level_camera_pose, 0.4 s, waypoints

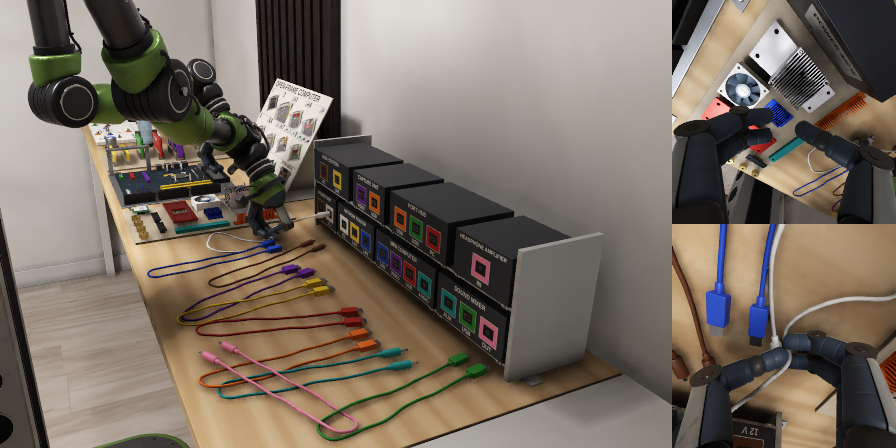R -146 521 1273, 4 100 4, -80 0 60, 0, tips 0 -5 123, 12 8 129, -12 8 130. L -276 423 1455, -2 100 -5, 90 0 -43, 21, tips 0 20 130, 12 -18 131, -12 -18 131. Base. Camera 1305, 0 36 93, 100 0 0
R464630568504600504420500560000t500500500i500500500m500500500 L431606614498600495590500457021t500500500i500500500m500500500 B500500500

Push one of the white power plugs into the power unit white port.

R463617568503600504420500560017t500486507i500510502m500511501
